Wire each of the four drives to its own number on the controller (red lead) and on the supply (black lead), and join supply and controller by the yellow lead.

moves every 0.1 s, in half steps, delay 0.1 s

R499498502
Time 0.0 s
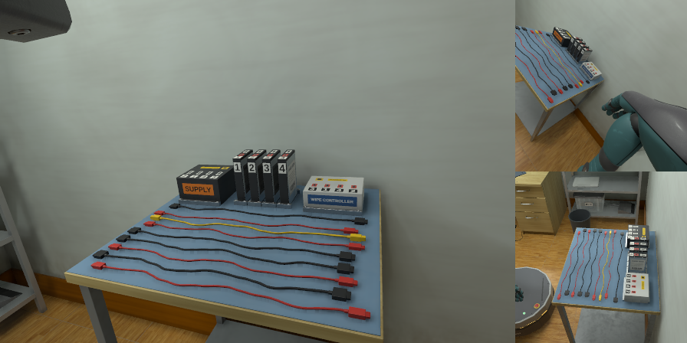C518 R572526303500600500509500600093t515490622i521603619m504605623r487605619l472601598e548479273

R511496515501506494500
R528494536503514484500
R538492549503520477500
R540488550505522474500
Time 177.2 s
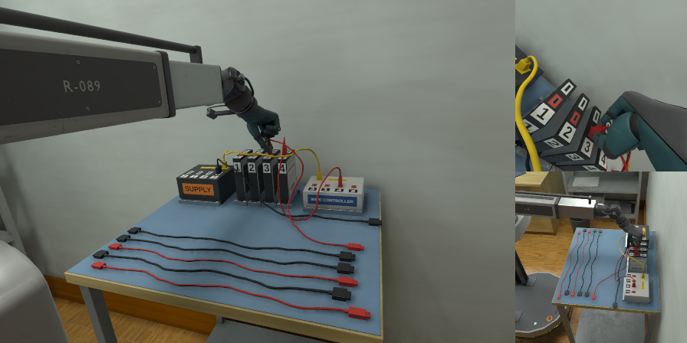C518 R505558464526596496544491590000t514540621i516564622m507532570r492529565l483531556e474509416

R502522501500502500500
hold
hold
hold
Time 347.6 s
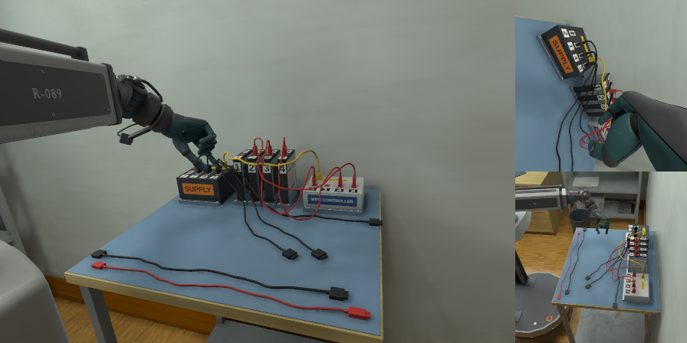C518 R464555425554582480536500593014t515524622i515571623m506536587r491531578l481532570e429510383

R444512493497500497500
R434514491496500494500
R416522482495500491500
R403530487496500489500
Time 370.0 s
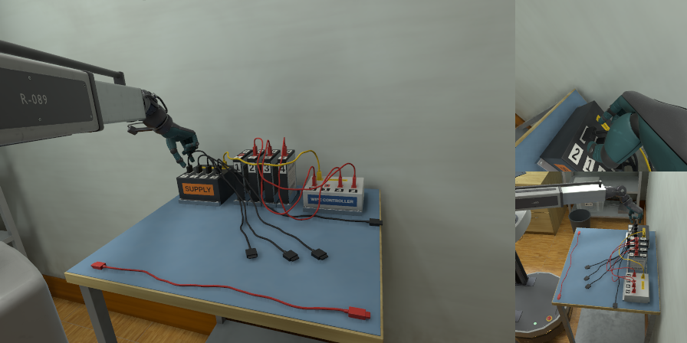C518 R439568488524597492535499594017t515522623i515572623m506536587r491532579l482533570e421517440

R504496500501500503500
R502500501
R502500501499500502500
hold
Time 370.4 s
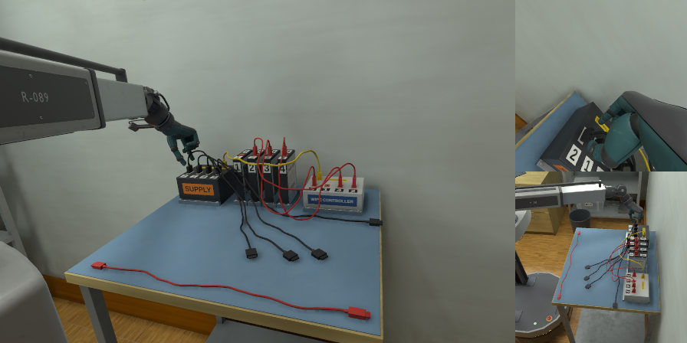C518 R439567489521597492535500594015t515524622i515572623m507536587r491532578l482532570e423515440

R503500499
R500496500t499501500i500495500
R484470506501500498500t499505500
R468442508499500497500t500508498i501488498m500499499r500499498l501500500
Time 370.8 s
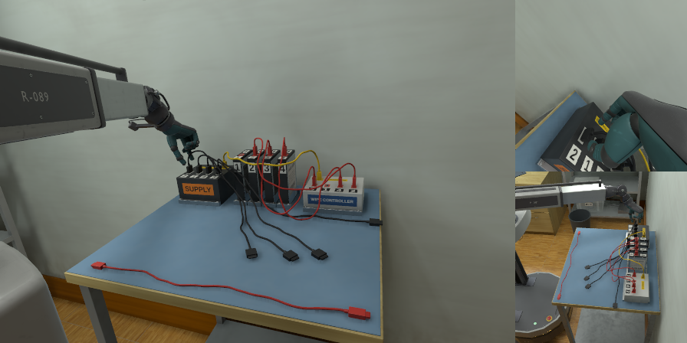C518 R439566489521597492535500594014t515524622i515569623m507536587r491532578l482532570e423515440

R459430485498500495500t500501500i500499500m499500500r500499499l500500501
R455432457496500494500t500499500i500501500
R460444431497500492500t501508498i501492499m500500498r500499498l500500499
R463458413497500492500t501500500i500502500m501500500r499500500l500500501
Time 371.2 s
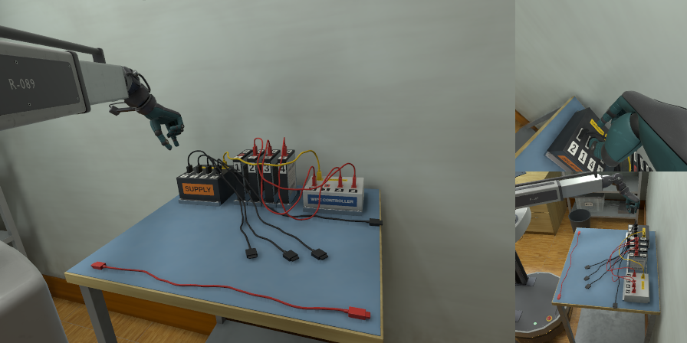C518 R428550481526596491535499594006t515529621i515564622m506536586r491531578l482532570e411501433

R466464403497500492500t501505499i501497499r500500499l501500500
R466470403495500491500t500496502i499506501r500500501l501500501
R466484403493500486500m500500501
R464504402492500479500
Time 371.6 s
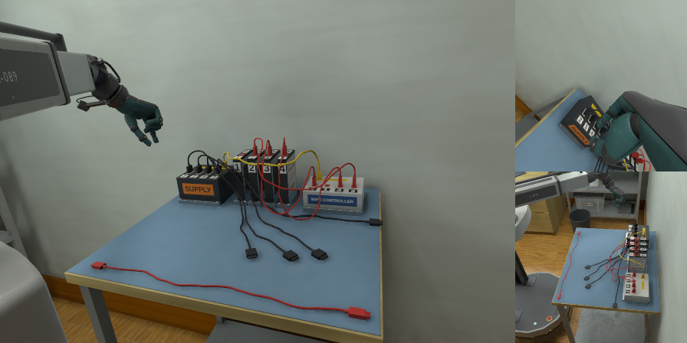C518 R421544462532594489535499594005t515530621i516564622m507536586r491531578l482532570e405497418

R466530407488500473500
R467552414485502470500r500500499
R471572425484502467500
R477586436486500466500
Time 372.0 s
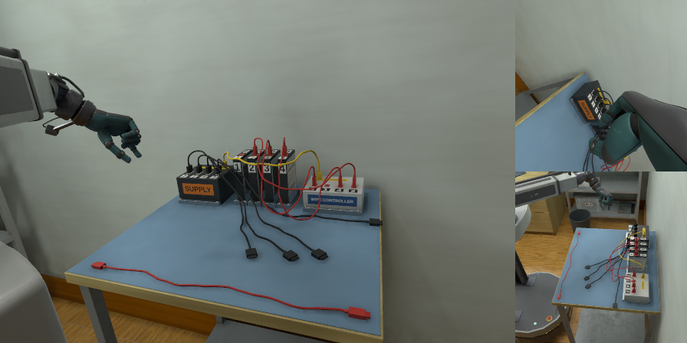C518 R414551442551584482535499594008t515528622i515567623m507536587r491531579l482532570e392504401

R485600454487500468500
R491604475488500473500
R498606495488500477500
R503600508493502482500
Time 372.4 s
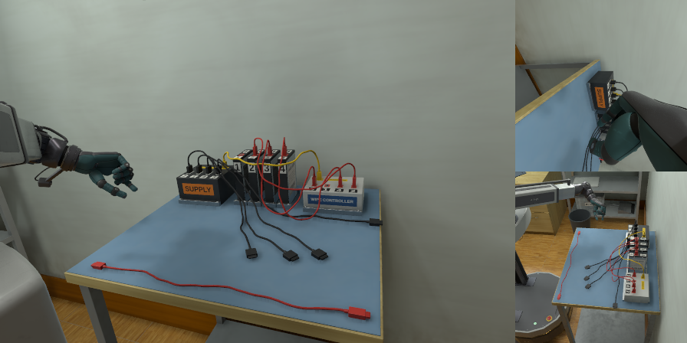C518 R411576433570566474535500594008t515528622i515567623m507536587r491531578l482532570e379533396

R506580511495502487500
R505556509495500491500
R503528503
R502508501
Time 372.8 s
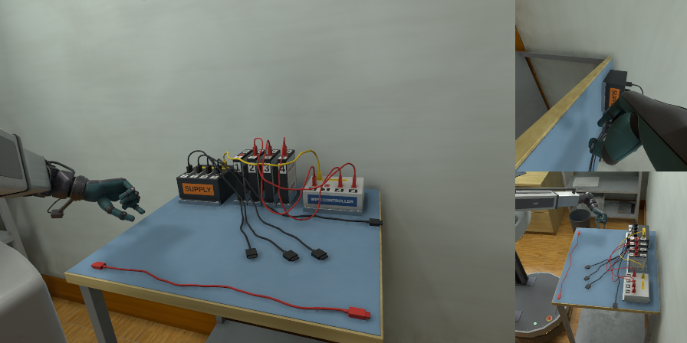C518 R412588434575560472535500594008t515528622i515567623m507536587r491531578l482532570e377546400

hold
hold
B496500500
B485500500
B471500500
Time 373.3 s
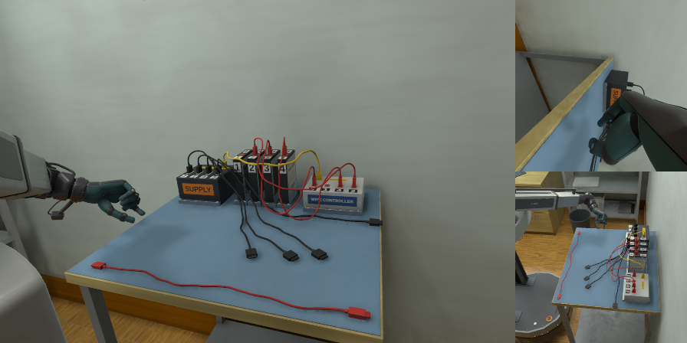C518 R412589433575560472535500594008t515528622i515567623m507536587r491531578l482532570e376546397

B458500500
B449500500
B445500500
B447500500
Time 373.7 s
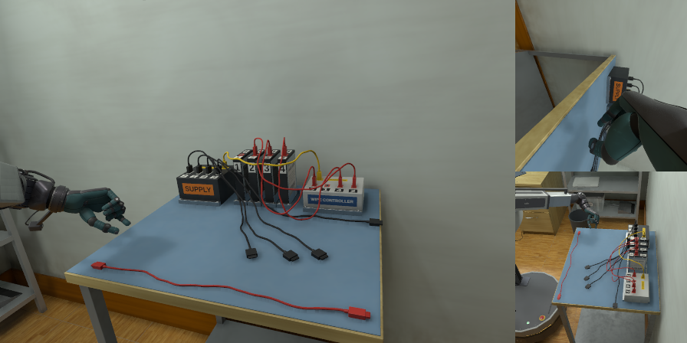C518 R406589418575560472535500594008t515528622i515567623m507536587r491531578l482532570e371546383

B453500500
B464500500
B479500500
hold
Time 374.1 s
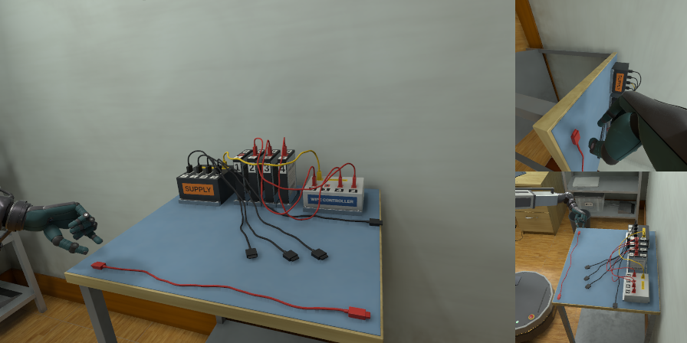C518 R399588398575560472535500594008t515528622i515567623m507536587r491531578l482532570e364546364

hold
hold
hold
R515512491500498500500
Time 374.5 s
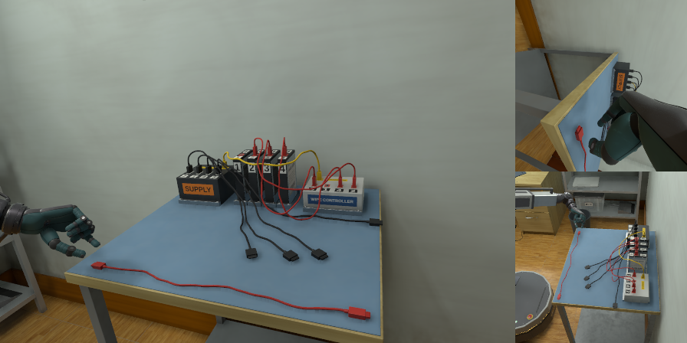C518 R399589397575560472535500594008t515528622i515567623m507536587r491531578l482532570e363546362

R526528489
R525534491500498500500
R518532493502498501500
R509526495
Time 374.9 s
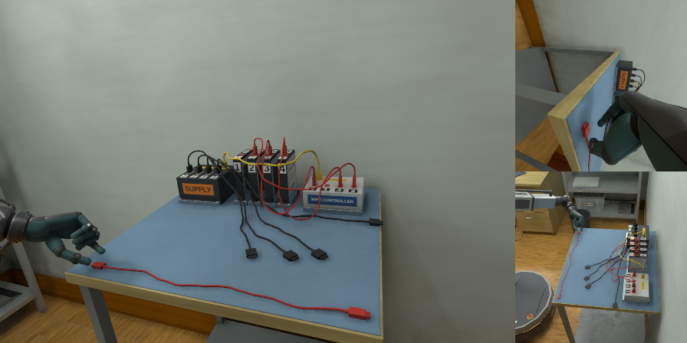C518 R402593395575560473534500594008t515528622i515567623m507536587r491531578l482532570e367551360

R503522499
R501512503
hold
R504502502
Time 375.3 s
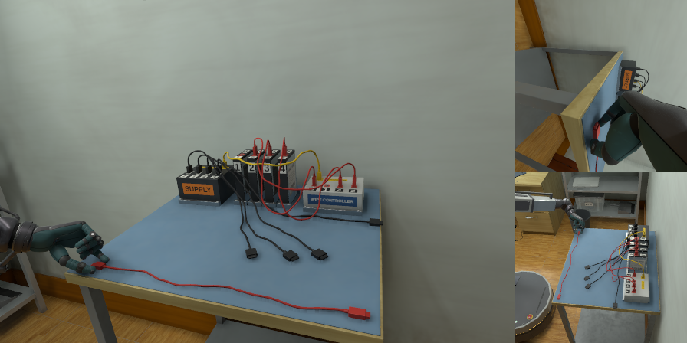C518 R403598394575560474533499594008t513528622i515567623m507536587r491531578l482532570e367554360

hold
Rt502503500i500498500
R502502501501498503500t502506499i501495499
R503502499502498505500i501495499
R504500500501500507500t502506500
R504500502501500507500t502505500i500499500
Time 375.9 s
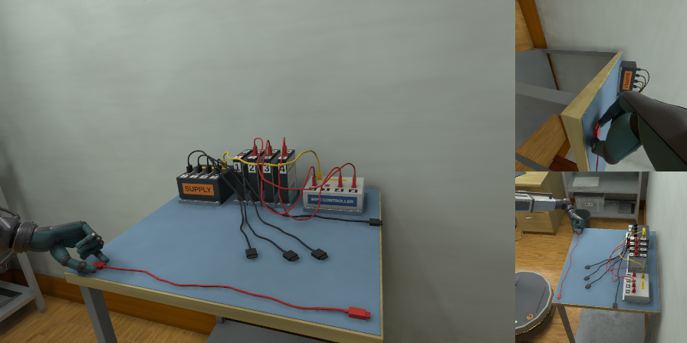C518 R403598394575562475533499595004t513531622i515565622m507536587r491531578l482532570e368554359

R502502501501500507500t502504500i500501500
R502502501503500508500t502505500
R504498502503500512500t502505500i500499500
R506494501506500518500t503506500i500501501
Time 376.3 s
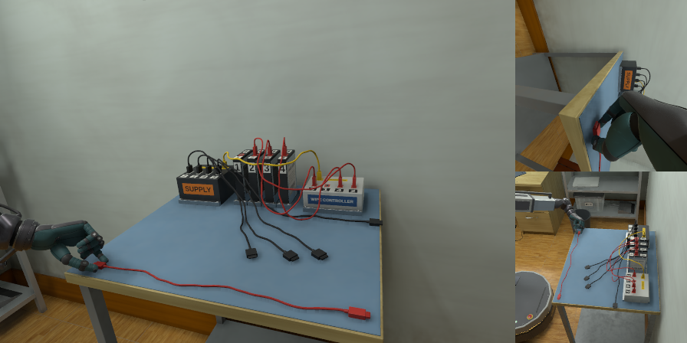C518 R403598394571566476533499594001t513535622i515565622m507536587r491531578l482532570e370551358

R506492501509500525500t502502499i500504500
R507492499512500533500t502506498i500498500m500500498r500500498l500500499
R507492499513500536500t501509496i501491498m500498496r500499496l501500497
R507494499513500536500t502510497m500498496r500499496l502499496
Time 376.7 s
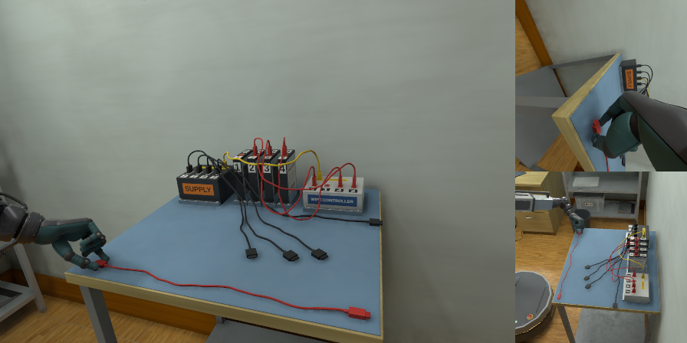C518 R404597394558579480533500594000t514538622i515567623m507536587r491531578l482532570e376546355

R507496499513500536500t501507498i500496499m500498496r500499496l502499496
R509496499513500536500m500498496r500499496l501499496
R510496498513500536500m500498496r500499496
R510498498512500538500t501506498m500498496r500499496
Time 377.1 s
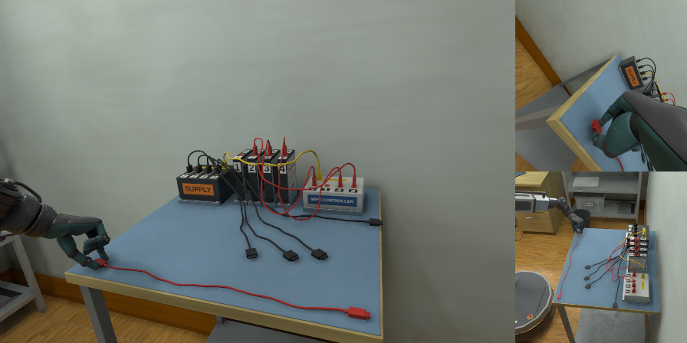C518 R404596394531594489533500594000t515539622i515566622m507535583r492530573l483531564e390538349

R509498499513500536500m500499496r500500496l501501499
R509498499513500536500i501495500m500499496l501501499
R508500497513498536500m500499496r500500497
R508502497513498536500
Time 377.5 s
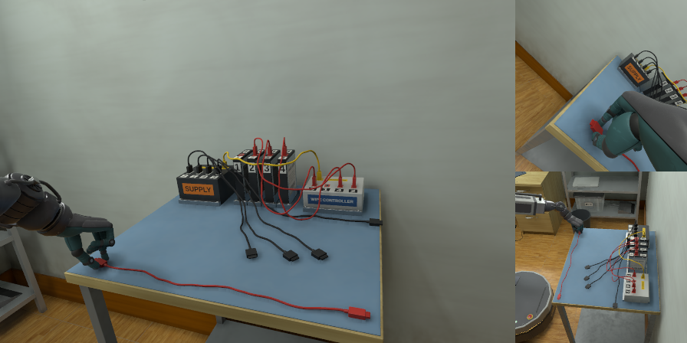C518 R404596394507600497533500594000t515539622i515566623m507534579r492530570l483531562e399537345

R509502499511500535500
R509500499511500535500
R510500498512500538500
R508502497512500538500
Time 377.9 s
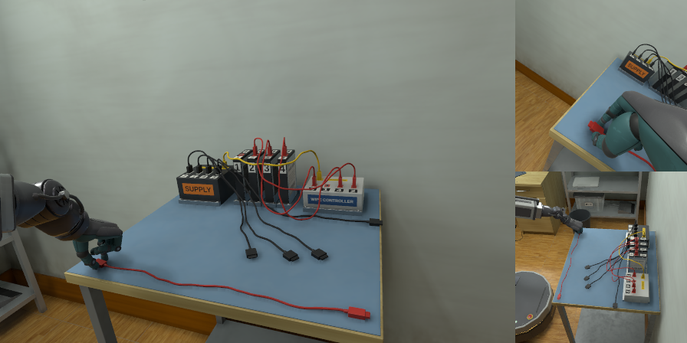C518 R405596394477597508532500595000t515539622i516566623m507533577r492529570l483531562e413539339

R507504499513500536500
R507504499513500536500
R507504499512500538500
R506502501512500538500
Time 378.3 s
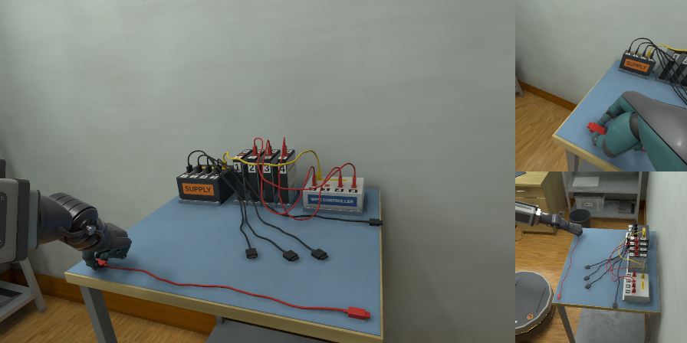C518 R405597394452586516532500595000t515539622i516566623m507533577r492529570l483531562e423545336

R506502501513500536500
R506502501512500533500
R504502500508500523500
hold
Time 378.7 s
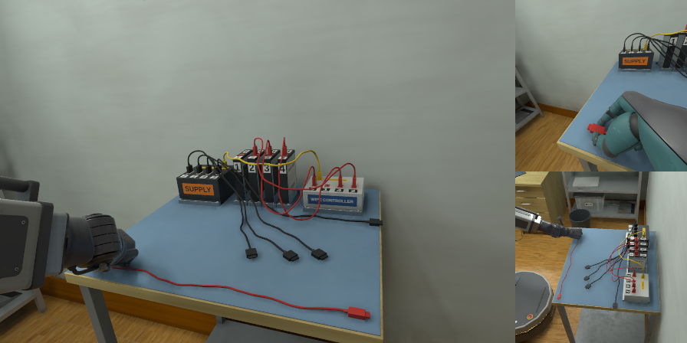C518 R406597394432570523532500595000t515539622i516566623m507533577r492529570l483531562e430552334

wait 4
R501500503
hold
hold
hold
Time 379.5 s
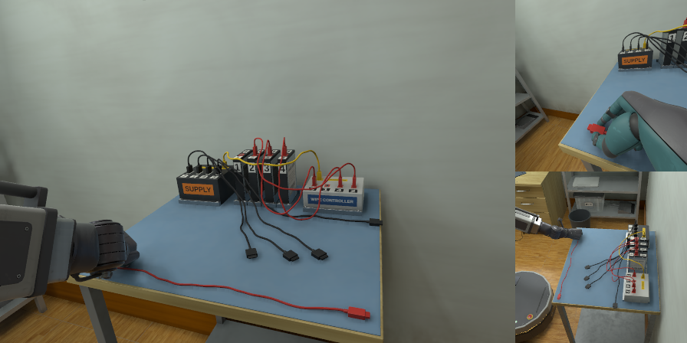C518 R406597394431568523532500595000t515539622i516566623m507533577r492529570l483531562e430552334

R502476501t500508498i501493499m500500498r500500497
R505450504t500508497m500500497l500500499
R518434514497500492500t500509497i501492499m500499496r500500496l501500498
R533428525494500484500r500500496
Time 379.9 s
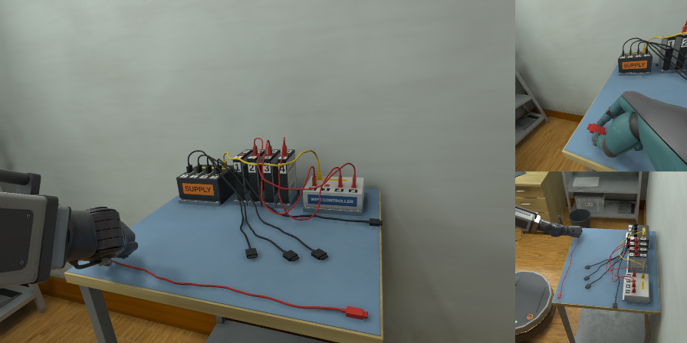C518 R406590394431569523532500595000t514539622i516566623m507533575r492529568l483531561e430547334

R549430534492500477500
R558436538490500472500t501510496m500500498r500500496l500500499
R563440540490500467500t501509497
R563442542488502467500t502511496i501491498m500500498
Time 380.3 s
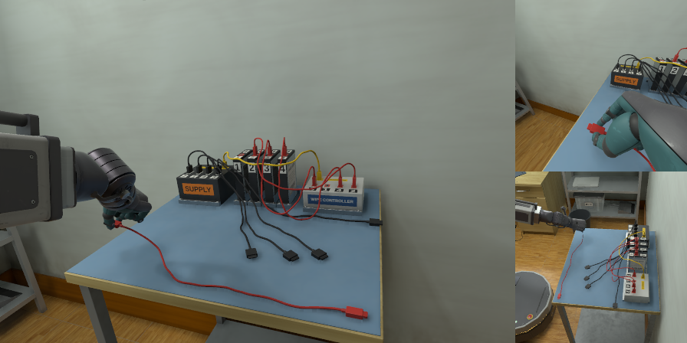C518 R418575401446582518532501595000t514539622i516565623m507533573r492529566l483531558e433530341

R563442542488502467500t502513495i501489498m500500498l501500500
R564442543488500467500t502514494i501487497l501500500
R564444543488500467500t502515493i502484496
R562444544490500467500t503516493i503482496
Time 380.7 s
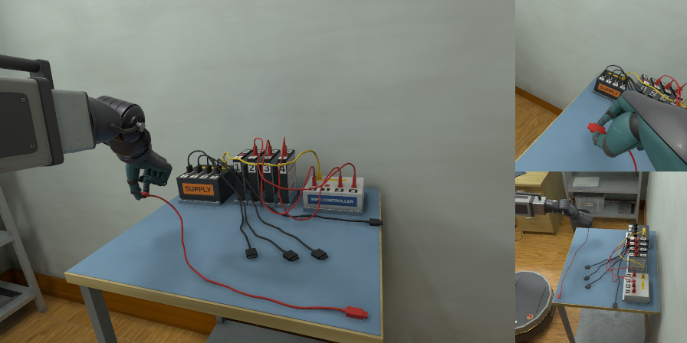C518 R432562410468594510533501594000t514540622i515566623m507533571r492529564l483531557e437515352

R562442544490500467500t503517492i503481495m500500499
R562444544487500468500l501500500
R562446544487500468500
R558448542490500467500
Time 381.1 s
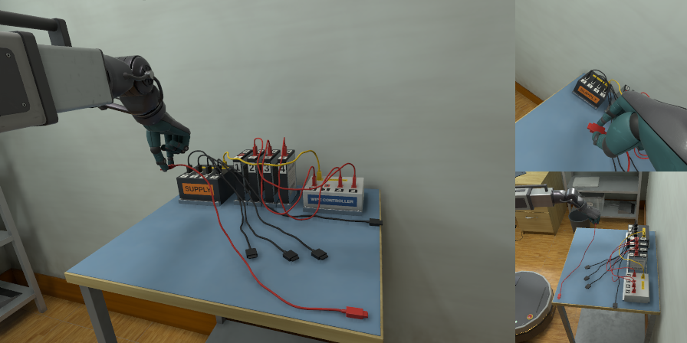C518 R448548421495600500533502594000t514540622i516565623m507533570r493529564l483531557e440498369

R550456535490500472500
R538468527492498479500
R522482516t502515494i502485497
R507496505500500496500t502513495i502487497
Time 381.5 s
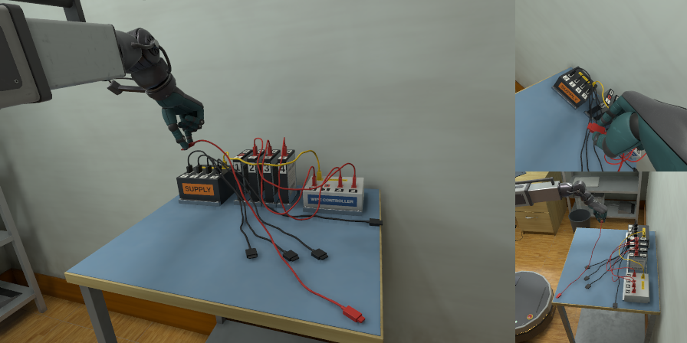C518 R457540427510599495533502594000t514540622i515566623m507533570r493529564l483531557e441491377

Rt501507498i501492499r499500498
Rr499500499
Rm500500501
Rt502509497i501493499l500500501
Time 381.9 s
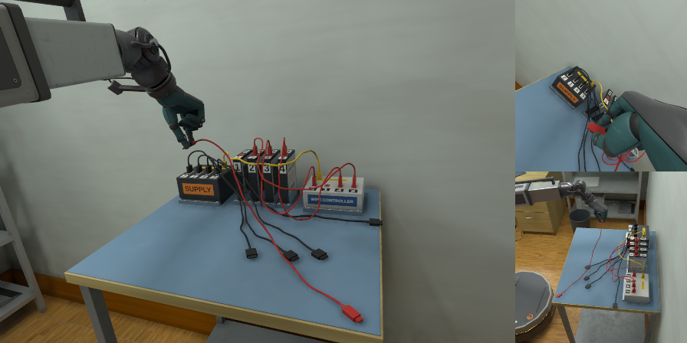C518 R457540427511599495533501594000t514539622i516565623m507533570r492529564l483531557e441492377

hold
R503502499
hold
hold
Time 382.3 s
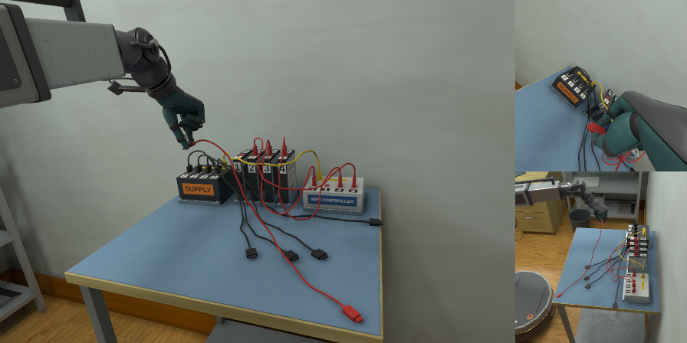C518 R457541426511599495533501594000t515539622i516565623m507533571r492529564l482531557e441492377

hold
hold
B506500500
B518500500
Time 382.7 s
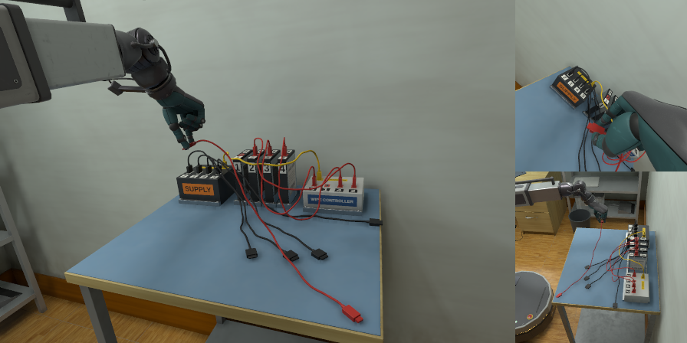C518 R457541426511599495533501594000t515539622i516565623m507533571r492529564l482531557e441492377

B532500500
B543500500
B550500500
B552500500
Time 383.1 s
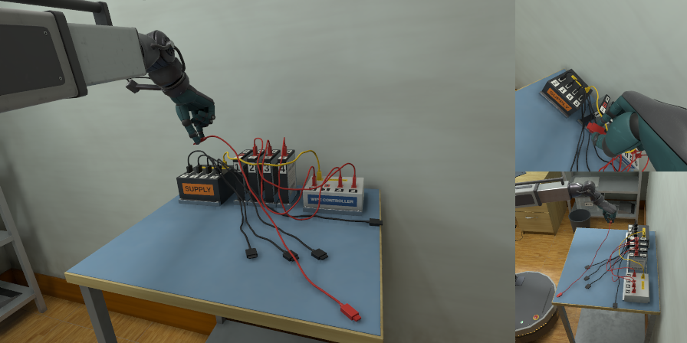C518 R462541441511599495533501594000t515539622i516565623m507533571r492529564l482531557e445492389

B550500500
B544500500
B535500500
B521500500
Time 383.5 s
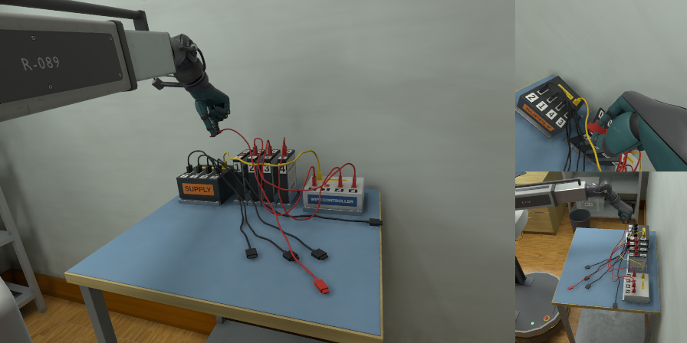C518 R470541461511599495533501594000t515539622i516565623m507533571r492529564l482531557e452492409

hold
hold
hold
hold
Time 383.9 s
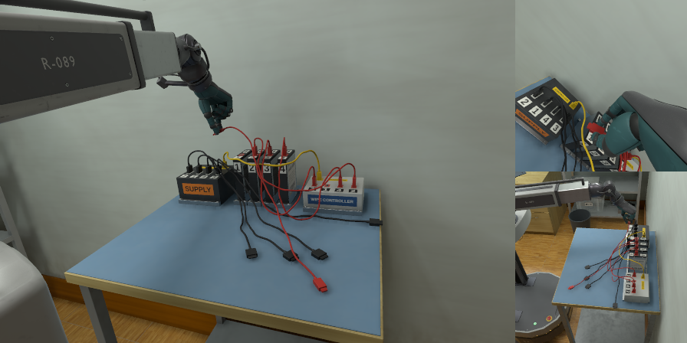C518 R470540463511599495533501594000t515539622i516565623m507533571r492529564l482531557e454492414

hold
hold
hold
hold
R510502507496500489500
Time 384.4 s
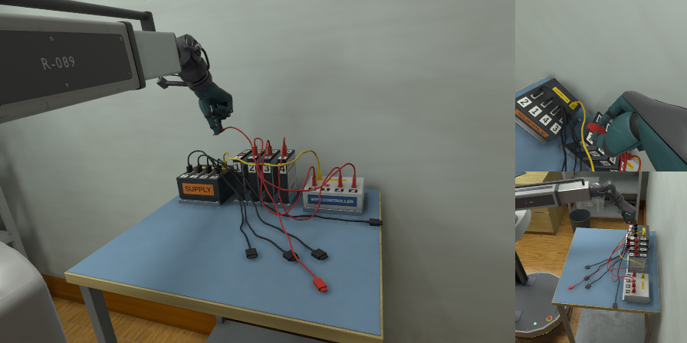C518 R471541464511599495533501594000t515539622i516565623m507533571r492529564l482531557e454492414

R518504514492500479500
R522504520489500474500
R524506521488500471500
R525506522489500469500
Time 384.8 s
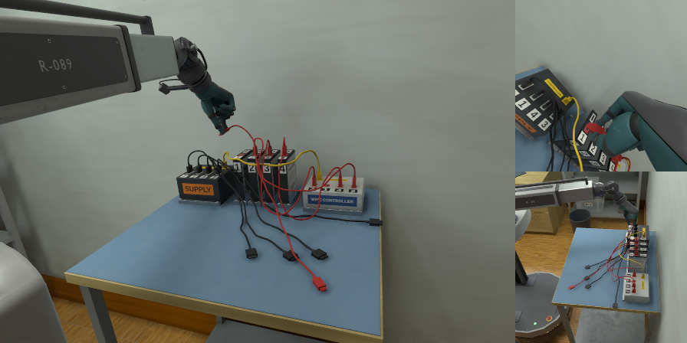C518 R475541467526596489534502594000t515539622i516565623m507533571r492529564l482531557e452493419

R525508522490500467500
R522514520488500467500t501512495i500492498l501500501
R520522515487500468500t502514494i501490498
R517530512487500468500t501509497i501493499m500500499l501500500
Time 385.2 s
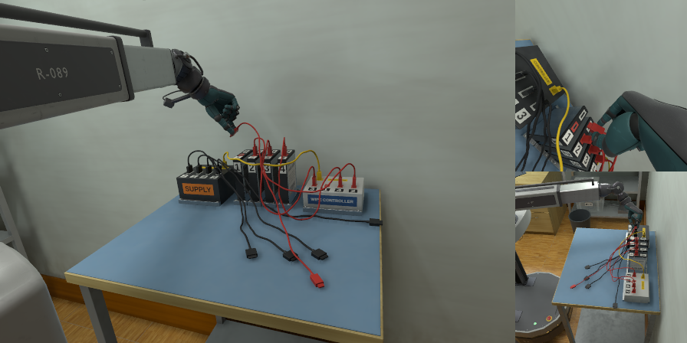C518 R481544471551583480534502594000t515540622i515566623m507533571r492529564l482531557e446500429

R513538510489500469500i501492499
R512540507491500470500i501491498m500499500l501500501
R511536505489500474500m500500501
R507528503491500481500
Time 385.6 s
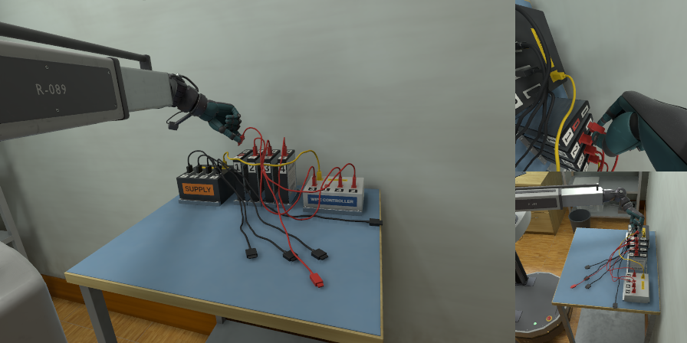C518 R484552473568568474535502594000t515540622i515566623m507532571r492529564l482531557e441513434

R506518502495500487500
R504510502499500493500
hold
hold
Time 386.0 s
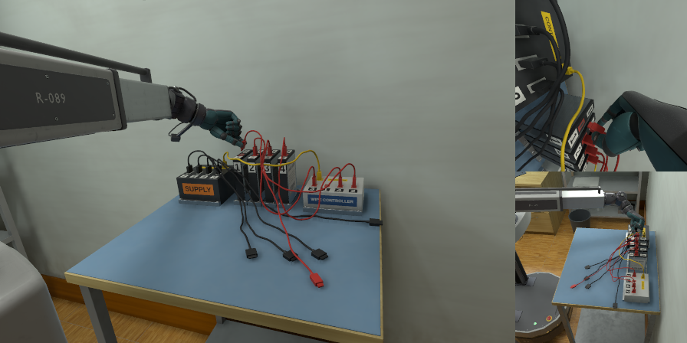C518 R485555473572563472535501594000t515540622i515566622m507533572r492529564l482531557e439517435

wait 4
R504498500
hold
Rt500509497i501492499
hold
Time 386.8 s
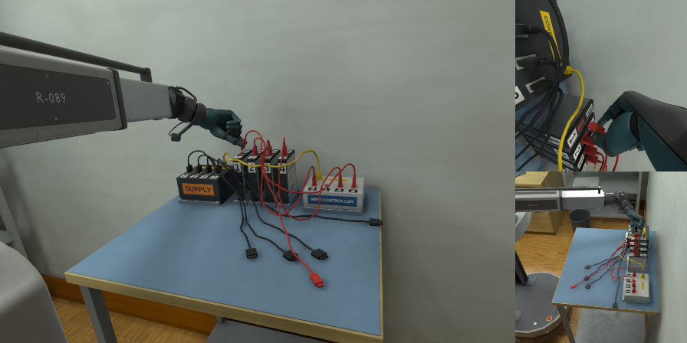C518 R485554473572563472535501594000t515540622i515566622m507533572r492529564l482531557e439516435

hold
hold
hold
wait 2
R496504498493498495500
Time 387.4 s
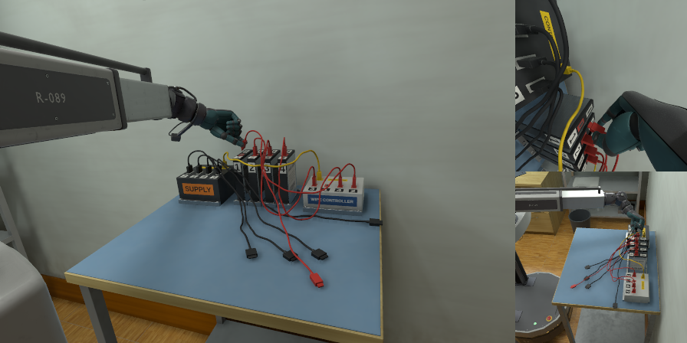C518 R485554473572563472535501594000t515540622i515567623m507533571r492529564l482531557e439516435

R490508498487496490500
R487510499486496487500
R490510498488496488500
R496508498492498494500
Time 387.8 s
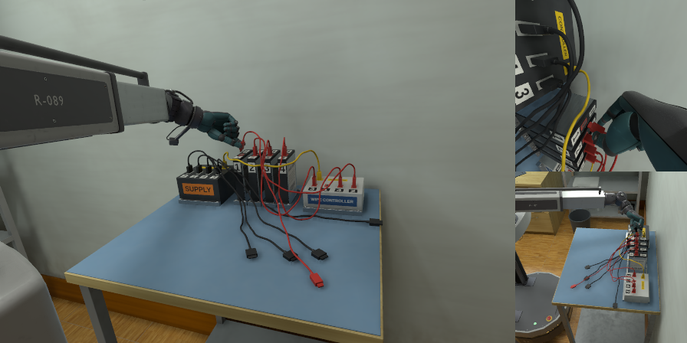C518 R483556472578555469533507594000t515540622i515567623m507533571r492529564l482531557e435520436

R504506500496500498500
R511506500
R513506499
R512506498
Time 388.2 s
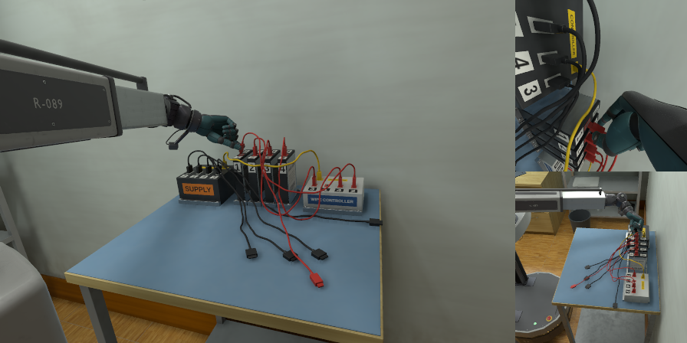C518 R483557472579553468532509594000t515540622i515567623m507533571r492529564l482531557e435521437

R508506497t500508497i502490499
R505506498
hold
R502502501t501510496i501489498
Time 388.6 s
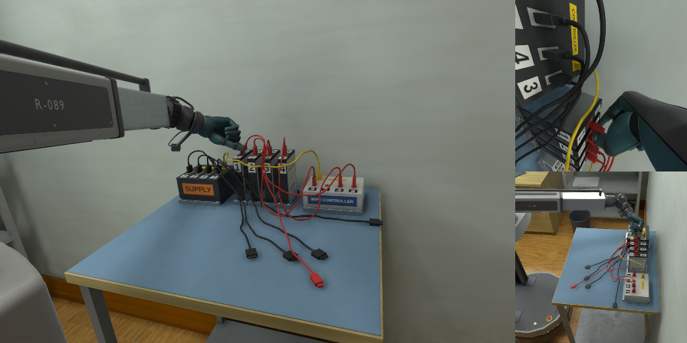C518 R485558472579553468532509594000t514540622i516566623m507533571r492529564l482531557e437522437

Rt501512495i501487497m500500499l501500500
R500502500501498498500t502514494i502484497
R498500499507496494500t503516493i503482496
R494500499511496489500t503517492i503481495
